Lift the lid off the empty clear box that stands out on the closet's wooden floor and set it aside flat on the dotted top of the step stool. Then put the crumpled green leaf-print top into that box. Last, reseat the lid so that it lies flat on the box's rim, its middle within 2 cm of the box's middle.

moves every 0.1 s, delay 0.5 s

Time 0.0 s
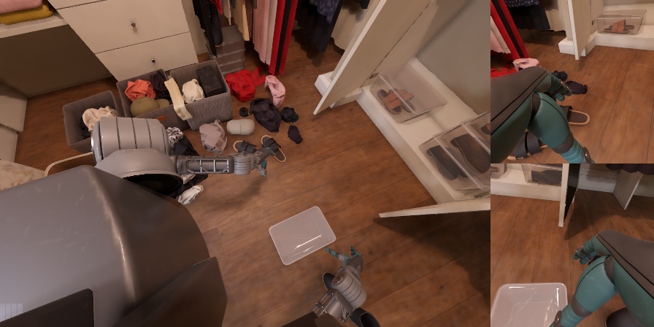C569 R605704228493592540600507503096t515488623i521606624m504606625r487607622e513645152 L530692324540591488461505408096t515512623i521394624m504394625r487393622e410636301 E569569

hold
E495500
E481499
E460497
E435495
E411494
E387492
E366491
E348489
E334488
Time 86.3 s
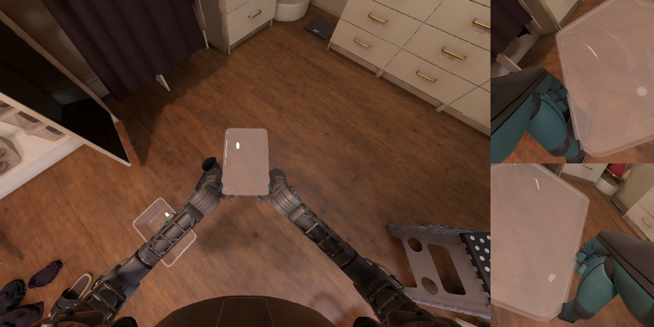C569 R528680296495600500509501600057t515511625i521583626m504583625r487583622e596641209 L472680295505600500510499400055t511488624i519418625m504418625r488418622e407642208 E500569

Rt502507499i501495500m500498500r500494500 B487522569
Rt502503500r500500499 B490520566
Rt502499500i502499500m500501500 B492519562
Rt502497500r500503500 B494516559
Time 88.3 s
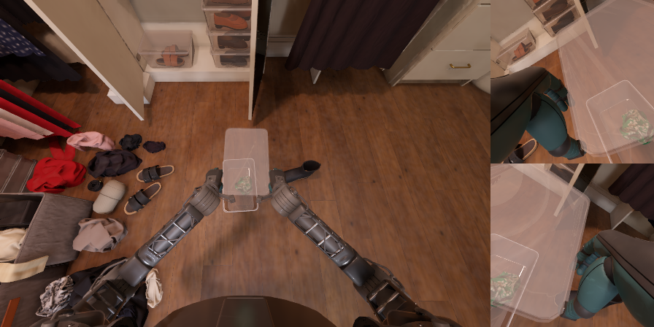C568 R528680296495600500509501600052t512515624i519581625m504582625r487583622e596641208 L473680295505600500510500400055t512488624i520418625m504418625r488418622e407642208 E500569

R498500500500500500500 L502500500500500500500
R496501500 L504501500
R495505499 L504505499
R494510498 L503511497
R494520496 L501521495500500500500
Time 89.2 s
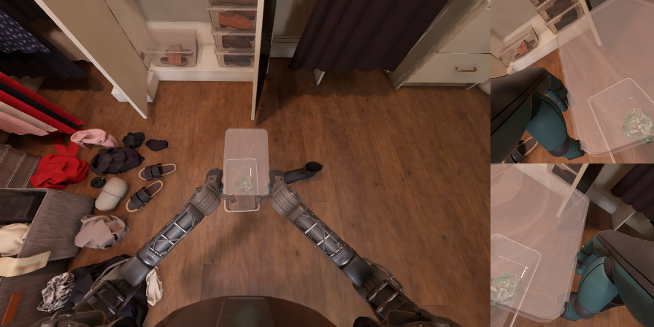C568 R528683296495600500510501600053t512514624i520582625m504582625r487583622e595642208 L473682295505600500510499401055t511488624i520418625m504418625r488418622e407642207 E500569

R491547492501498501500e491503497 L499548490e504501493
R491548492501498500500 L499547490501499499500e506502495
R491547493500498500500 L499547491e509503496
R491546493 L499547491500499500500e512505497
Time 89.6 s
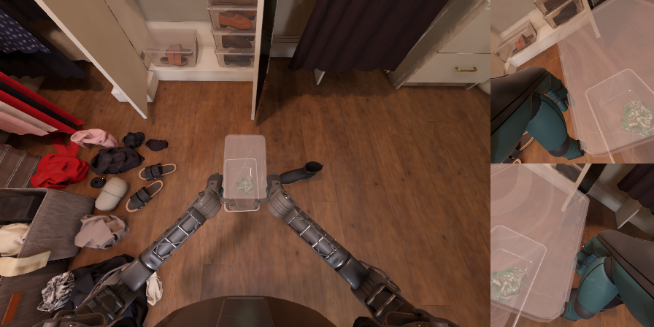C569 R527695294495600499509501600053t512514624i520582625m504582625r487583622e594642206 L471695293505600500511499401055t512488624i520418625m504418625r488418622e408642204 E500569

R491545494500498501500 L499546491500499500500e514505499
R492543494 L500543493
R493540496 L501540495
R494536497 L502536497
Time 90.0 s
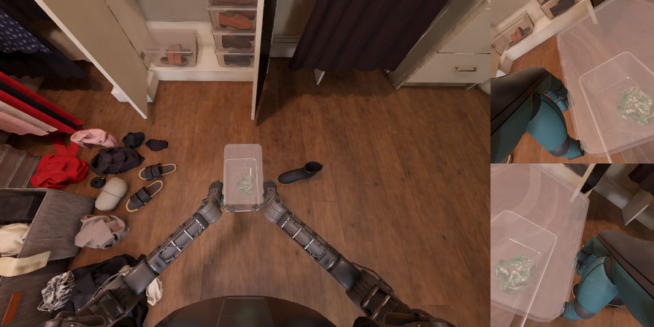C569 R525717291496600500507501600053t512514624i520582625m504582625r487583622e589644205 L469717289505600500513499401055t512488624i520418625m504418625r488418622e410643200 E500569

R495532499 L503532499
R496527500 L504527500
R496522501 L504523500
R496515500 L504516500
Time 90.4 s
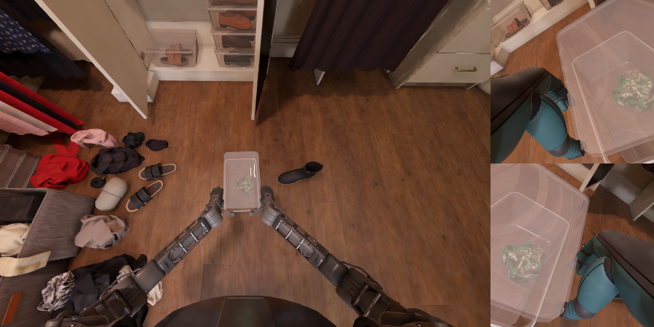C569 R523734288495600499506501600053t513514624i520582625m504582625r487583622e584645206 L467733286505600500514499401055t512488624i520418625m504418625r488418622e414644200 E500569

R496509500 L504510500
R495504500
L504501500
hold
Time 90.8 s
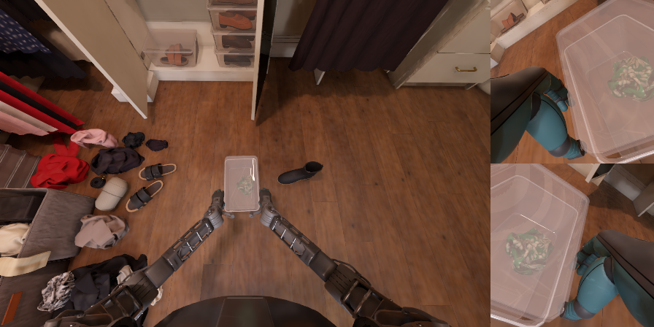C568 R523748288495600499506501600053t513514624i520582625m504582625r487583622e575647209 L467747285505600500514499401055t512488624i520418625m504418625r488418622e422646203 E500569

R496499500
hold
R496500500 L504500500
L504501500
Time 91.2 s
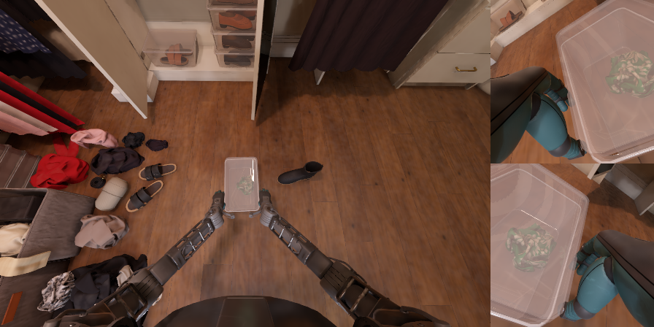C568 R523750288495600499506501600053t513514624i520582625m504582625r487583622e574648210 L467750285505600500514499401055t512488624i520418625m504418625r488418622e423647204 E500569

R495501501501498500500 L504502500500499500500
R495503501 L504503500
R496504501 L504503500
R495504500500499501500 L504504500
R495504500 L503505500
R495504500 L503505500
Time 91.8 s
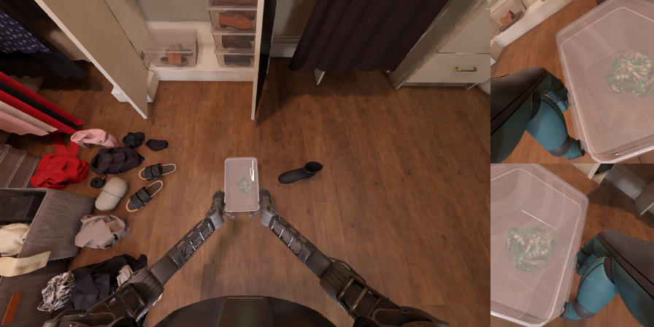C569 R523751288495600499506501600053t513514624i520582625m504582625r487583622e573648210 L467751285505600500514499401055t512488624i520418625m504418625r488418622e424647204 E500569

R496505501 L504505501
R496505501 L504505501
R496504501 L504505501
R496504500 L504505500
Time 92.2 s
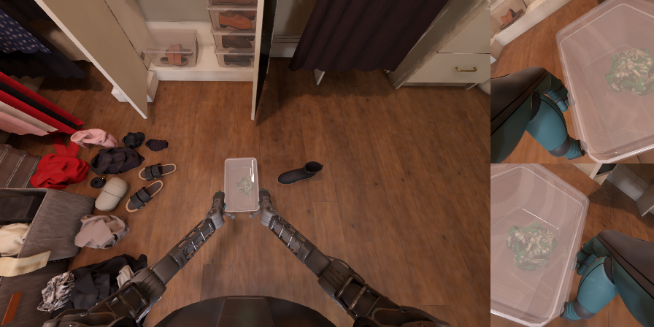C568 R523753288495600500504501600053t513514624i520582625m504582625r487583622e572648211 L467753285505600500515499401055t512488624i520418625m504418625r488418622e425647204 E500569

R496505500 L505505500
R496505500 L505504500
R496504501 L504504501
R496503501 L504504501e502500505
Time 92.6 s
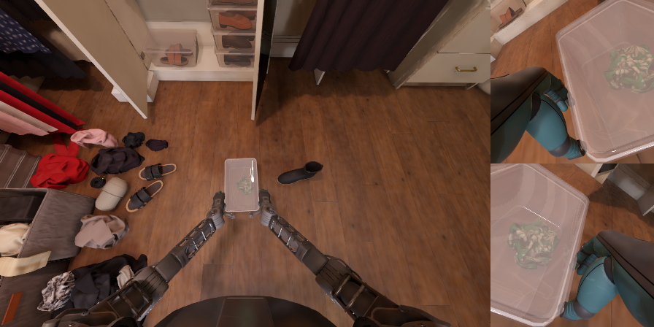C568 R523756288495600500504501600053t513514624i520582625m504582625r487583622e570648212 L467756285505600500515499401055t512488624i520418625m504418625r488418622e427648206 E500569

R496503500
R500500500500500500500 L500500500500500500500
R500498500
hold
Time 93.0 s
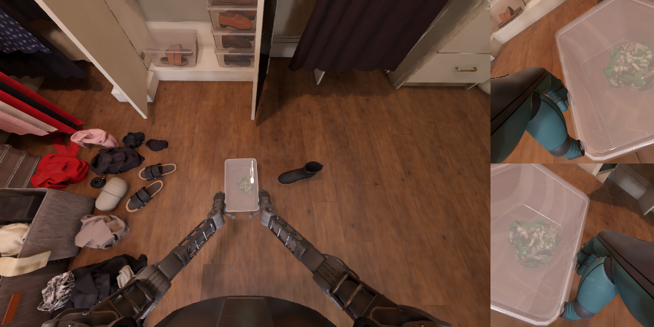C569 R522758288495600500504500600053t513513624i520582625m504582625r487583622e568648213 L467758285505600500515499401055t512488624i520418625m504418625r488418622e429648207 E500569

Rt501499500
hold
hold
R501500501 L500499500
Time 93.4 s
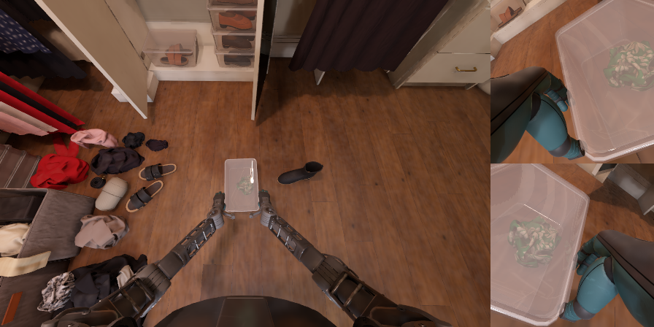C568 R523758288495600500504500600054t514513624i521582625m504582625r487583622e568648213 L466758285505600500515499401056t513489624i521418625m504418625r488418622e428648207 E500569

R504499501t501499500i500501500m500501500r500501500 L497499500i500499500m500499500r500499500
R508498500t501497500i500503500m500503500r500503500 L492499499t501502500i500497500m500497500r500497500
R512496498t500495500i500504500m500504500r500504500 L488497497t501504500i500496500m500496500r500496500
R513489494t500496500 L486489493
R513480489m500502500 L487479488
R513470485 L487469484
R514462483 L487462482
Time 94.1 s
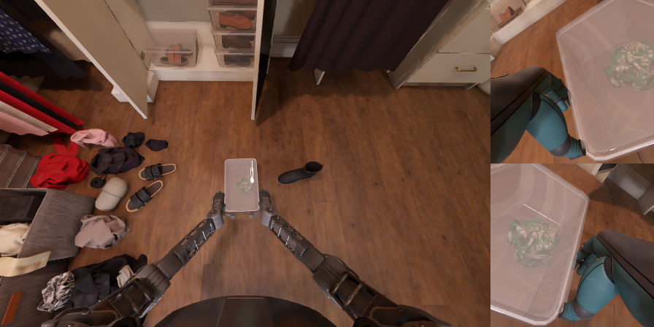C568 R524758288495600500504500600055t515512624i521582625m504582625r487583622e570648213 L466758285505600500515499401056t515489624i521418625m504417625r488417622e427647207 E500569

R515456485e541487479 L486457485
R516453489 L484454488
R517453493 L483453491
R516456494 L484456492
